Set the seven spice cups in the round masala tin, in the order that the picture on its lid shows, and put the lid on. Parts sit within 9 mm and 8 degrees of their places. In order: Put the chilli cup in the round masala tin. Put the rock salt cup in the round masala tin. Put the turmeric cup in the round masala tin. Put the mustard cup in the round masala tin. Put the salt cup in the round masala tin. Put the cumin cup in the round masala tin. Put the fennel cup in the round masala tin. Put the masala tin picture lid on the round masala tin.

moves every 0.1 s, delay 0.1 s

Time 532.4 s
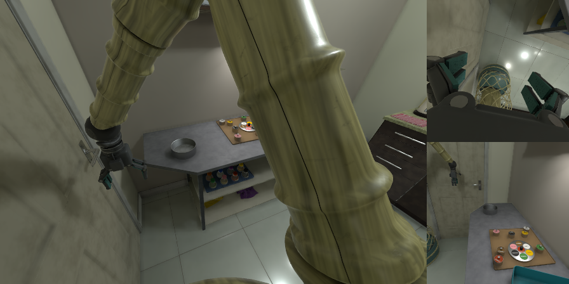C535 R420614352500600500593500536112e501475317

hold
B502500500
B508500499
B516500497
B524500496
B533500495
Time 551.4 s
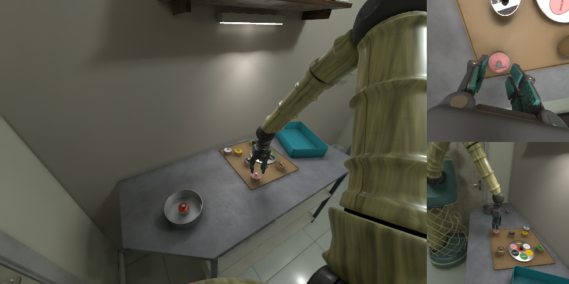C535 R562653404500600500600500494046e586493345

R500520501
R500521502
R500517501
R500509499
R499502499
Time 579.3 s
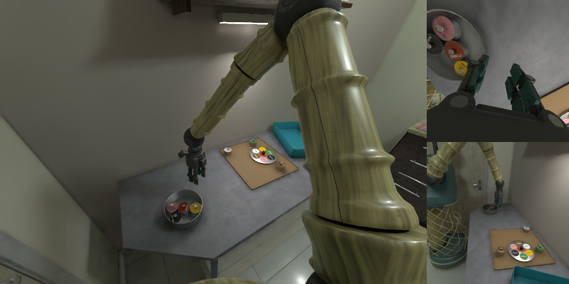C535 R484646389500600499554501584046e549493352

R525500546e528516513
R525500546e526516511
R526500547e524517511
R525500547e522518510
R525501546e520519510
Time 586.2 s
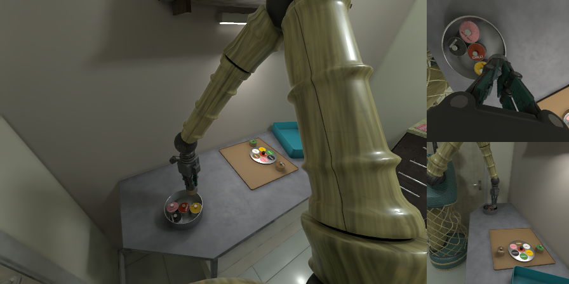C535 R475644369501600500555499584009e536485344

R498504497
R500500500
hold
R500500500
hold
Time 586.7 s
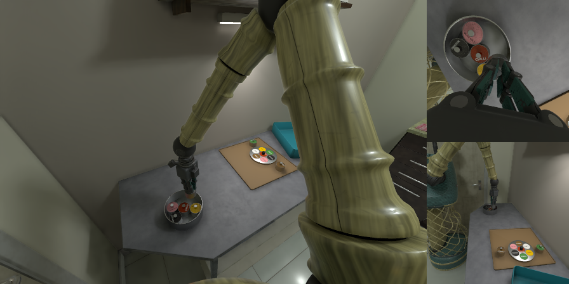C535 R474645368500600500555500584009e535486344

hold
hold
R499505500
R499511501
R499519501
R500524500
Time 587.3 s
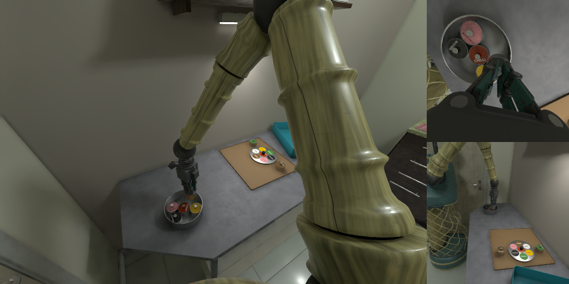C535 R474650368500600500555500584009e531488346

R500526499
R500525499
R500520500
R500515500
R500508500e498506504
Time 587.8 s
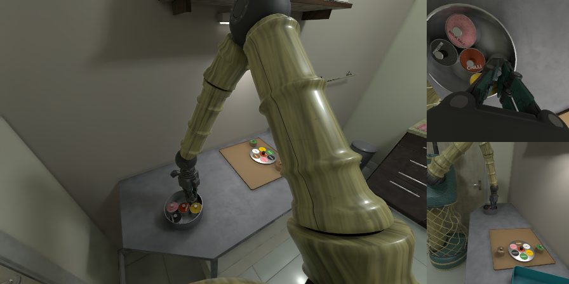C535 R474661368500600500555500584009e523494349

R500504499500500500513e501504503
Re501501501
hold
hold
hold
hold
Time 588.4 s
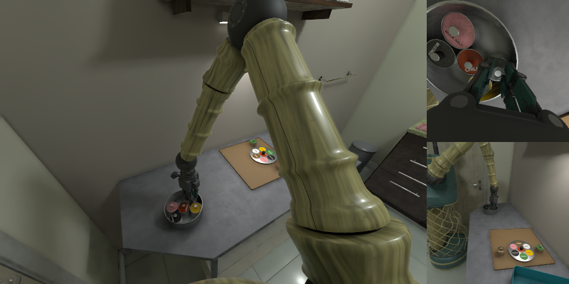C535 R474662368500600500555500584022e522496351

R500486500
R502472501500499500524
R513464505500497500500
R525464511500494500500
R537475518500491500500
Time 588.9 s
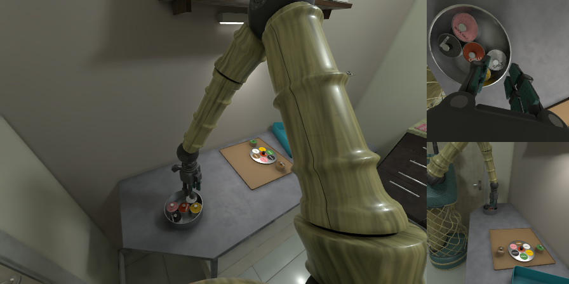C535 R478650370500600500552500586047e531490348

R547488522500489500500e561501504
R550497522500488500500e560508506
R551500523500488500500e558510504
R550500523500489499500e554511502
R550500523500489499500e553512500
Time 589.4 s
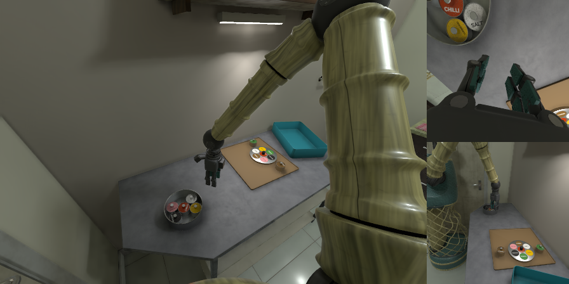C535 R506645382499600500531500595046e570492348

R550501523500488499500e553513497
R551501523501488499500e552515494
R550500523501488499500
R550500523501488499500
R550500523500489499500e547518489
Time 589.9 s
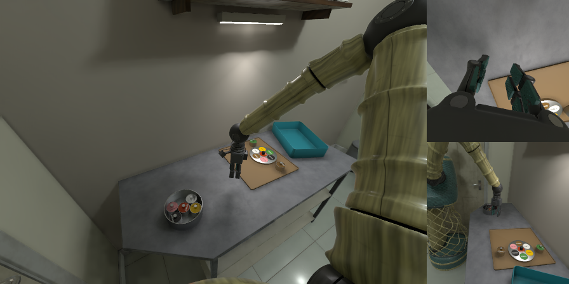C535 R531646393500600500510500599046e594498346

R550500524500489499500e546520489
R551500524501488499500e542519487
R550500523501488499500e538518486
R550499523500489499500e536520486
R550499523500489499500e533520487
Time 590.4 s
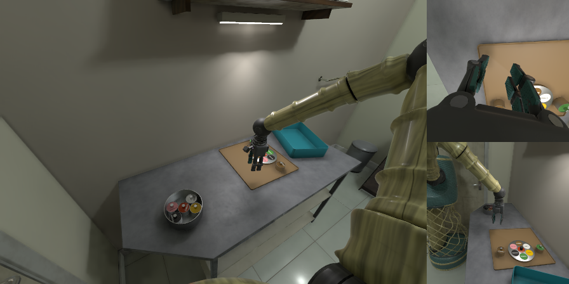C535 R559646405500600500488500599046e619509339

R550500523501488499500e530520487
R550500524501488499500e527520488
R550500524501489499500e524520489
R550500524501488499500e522520490
R549503523500488499500e518521494
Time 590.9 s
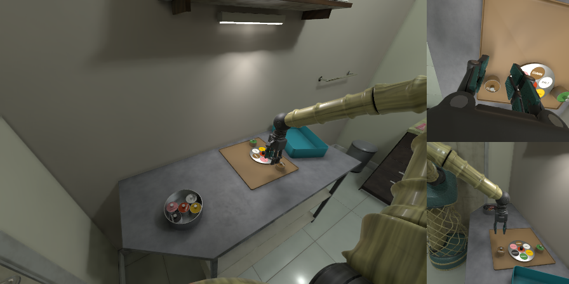C535 R589647419499600500464500593046e639524330

R546507521500490499500e515522497
R534513516501494499500
R521516510
R509510505
R501503501
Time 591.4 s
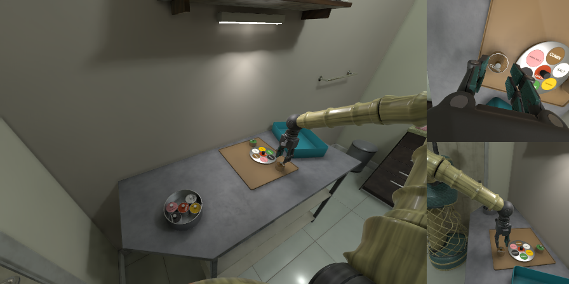C535 R605654426499600500455500589046e642533330

hold
hold
hold
R497499499
hold
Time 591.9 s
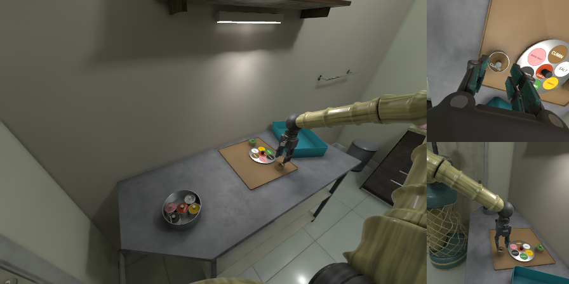C536 R603654425500600500455500589046e640532329

hold
R498510499
R497520498
R499523499
R501519500e501513506
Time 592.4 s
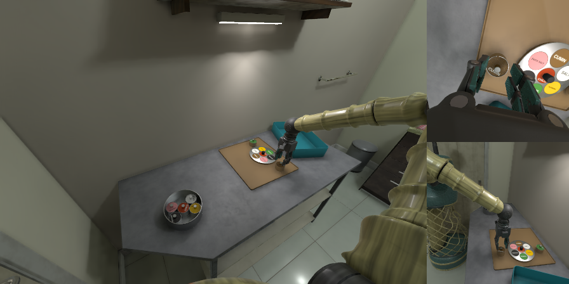C535 R604660425501600500455500589046e642534333

R502511501
hold
hold
R498498499500500500460
R497498498500500500460
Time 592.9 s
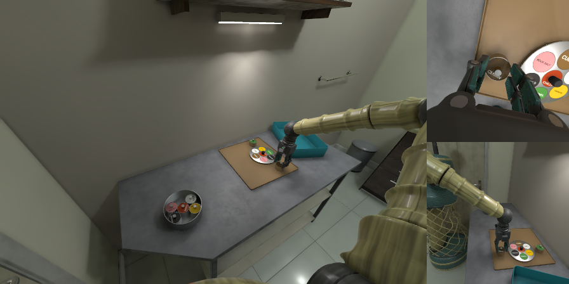C535 R604663426500600500455500589046e641537333

R497498498500500500460
R498498499500500499479
R498498499
R498499499500500500500
R499499499
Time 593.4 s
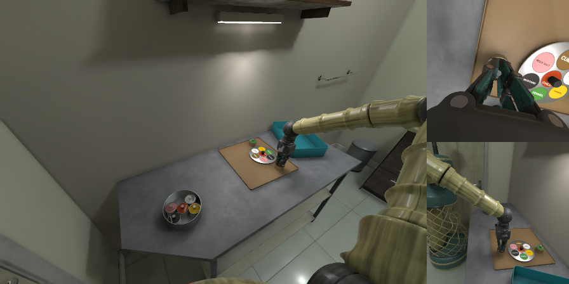C536 R603663425500600500455500589009e639535333

hold
hold
hold
hold
hold
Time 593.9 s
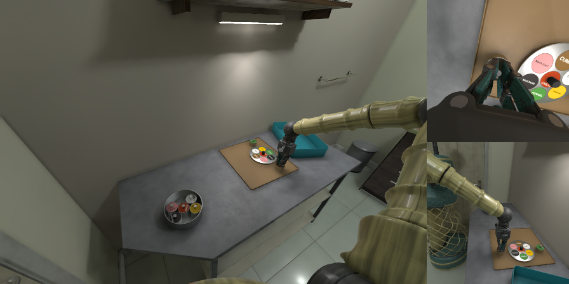C535 R605662426500600500455500589009e642536334

hold
R501501500
R501500500
hold
hold
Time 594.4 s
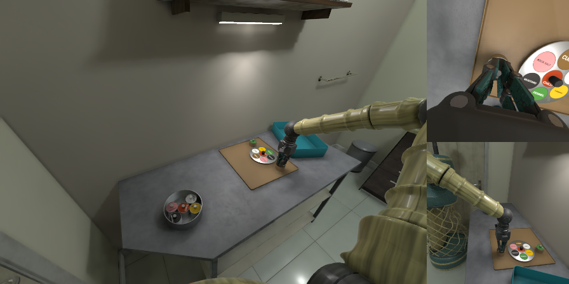C535 R605663426500600500455500589009e642537334

hold
R498487499
R498474499
R493462497e504487488
R486456494e502483487
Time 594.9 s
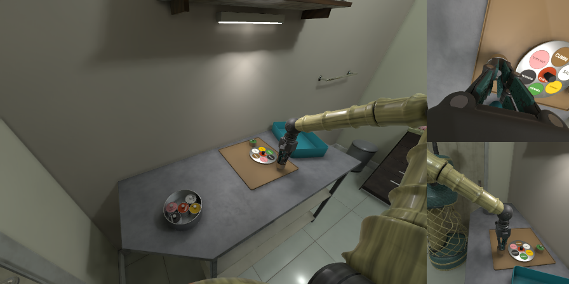C535 R604656425500600500455500589009e641534331

R473459489e497479490
R462468484e492479496
R453480481e488481502
R449490480e485485507
R449497479e484488509
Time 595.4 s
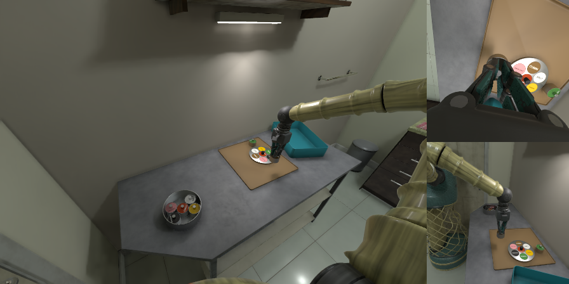C535 R585640418500600500455500589009e637522327

R449499479e483489510
R451500479e481489512
R451501480e478489513
R453501482e476488513
R453501481e473487514
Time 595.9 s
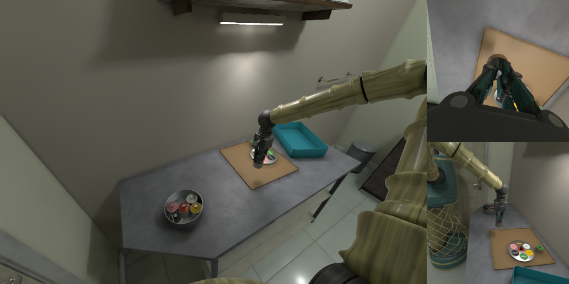C535 R557639407501600500455500589009e624511336

R450499480e471486514
R448498478e468486514
R449499479e466487514
R450499480e464488514
R450500480e463489513
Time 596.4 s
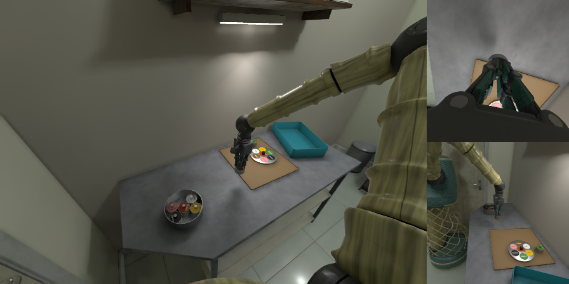C535 R533639397501600500455500589009e610505342

R450499480e461489512
R450499479e460490512
R450498479
R450499480
R450499480e458494509
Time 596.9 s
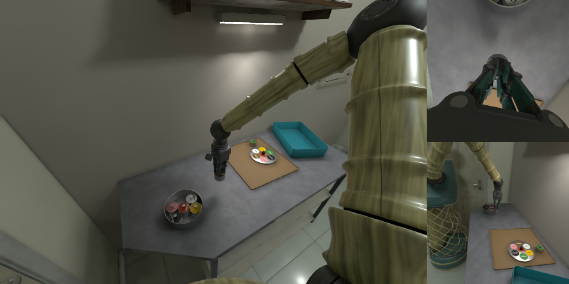C535 R506639387501600500455500589009e587498349

R450499480
R450499480
R450500480
R451501480e457499504
R453504481
